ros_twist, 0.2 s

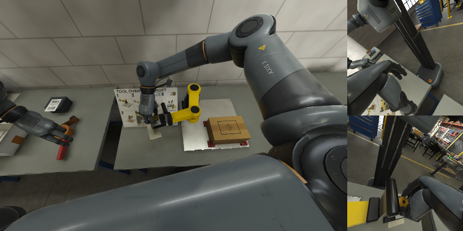R 429 12 324, 1 -13 -99, -86 50 -8, 19, tips 15 29 123, 25 66 124, 6 62 123, -13 40 59. L 396 422 352, -2 -1 -100, 51 86 -2, 77, tips 17 0 124, 28 -93 125, 6 -93 125, -13 -41 66. Base. Head -13 58. Camera 117 -16 822, 52 -12 -85, -22 -98 0

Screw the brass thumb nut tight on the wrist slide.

right_twist: {linear: {x: 0.007, y: -0.001, z: 0.000}, angular: {x: 0.04, y: -0.22, z: -1.72}}
right_gripper: {position: 0.004}
right_thumb: {thumb_x: 0.002, thumb_y: 0.005, thumb_z: -0.005}
right_index: {index_x: 0.000, index_y: 0.000, index_z: 0.000}
right_middle: {middle_x: 0.000, middle_y: 0.000, middle_z: 0.000}
right_ring: {ring_x: 0.000, ring_y: 0.003, ring_z: -0.005}
left_twist: {linear: {x: 0.000, y: 0.000, z: 0.000}, angular: {x: 0.00, y: 0.00, z: 0.00}}
left_gripper: {position: 0.077}
left_thumb: {thumb_x: 0.000, thumb_y: 0.000, thumb_z: 0.000}
left_index: {index_x: 0.000, index_y: 0.000, index_z: 0.000}
left_middle: {middle_x: 0.000, middle_y: 0.000, middle_z: 0.000}
left_ring: {ring_x: 0.000, ring_y: 0.000, ring_z: 0.000}
cmd_vel: {linear: {x: 0.000, y: 0.000}, angular: {z: 0.00}}
head: {pan: 0.00, tilt: 0.00}
